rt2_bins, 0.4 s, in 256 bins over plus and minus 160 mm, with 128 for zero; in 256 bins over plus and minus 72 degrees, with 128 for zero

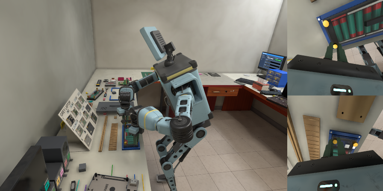R 423 96 846, 0 2 -100, -92 -40 -1, 14. L 355 322 846, 0 0 -100, -53 -85 0, 14. Base. Camera 418 1198 1530, -10 -92 -39, -99 10 4

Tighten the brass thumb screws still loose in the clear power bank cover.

0 130 127 128 127 127 164 195 128 128 128 127 128 163 194 128 128 128
